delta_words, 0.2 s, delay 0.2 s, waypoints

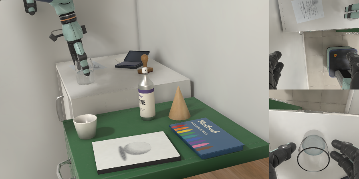R -217 292 1247, 17 98 5, -30 0 95, 85, tips 0 -56 177, 15 52 178, -15 52 178. L -437 71 1434, 0 100 0, 30 0 -95, 152, tips 0 92 177, 15 -91 178, -15 -91 178. Camera 1154, -2 30 95, 100 7 0

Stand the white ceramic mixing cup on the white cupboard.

R up 37 near 3 tipaway 0 open 16t500492500i500510500m500510500 L right 1
